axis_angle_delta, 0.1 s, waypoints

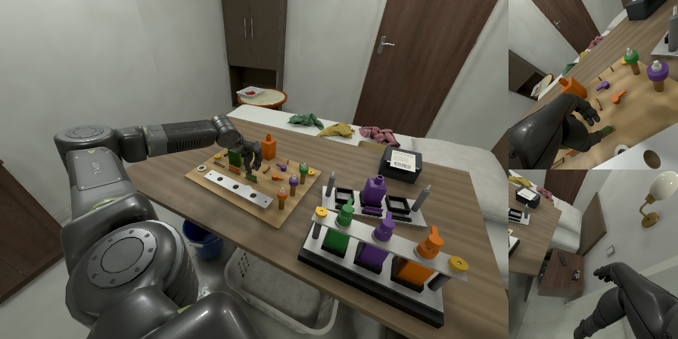R 363 -334 1191, 0 0 -100, 100 0 0, 96, tips 15 -12 123, 21 106 124, 4 106 125, -13 107 122, -28 104 102. L 401 575 918, 0 0 -100, -95 -30 0, 15, tips 15 -32 125, 23 -61 126, 6 -62 125, -10 -40 66, -21 -39 60. Base. Head 54 37. Camera 60 71 1396, 44 64 -62, 81 -59 -3

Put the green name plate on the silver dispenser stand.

right position: 0.0 0.0 0.0; thumb: 0.0 0.0 0.0
left position: -0.1 0.0 -0.9; thumb: 0.0 0.0 0.0; index: 0.0 0.0 0.0; middle: 0.0 0.0 0.0; ring: 0.0 0.0 0.0; little: 0.0 0.0 0.0
base: 0.0 0.0 0.0
head: -0.5 0.0
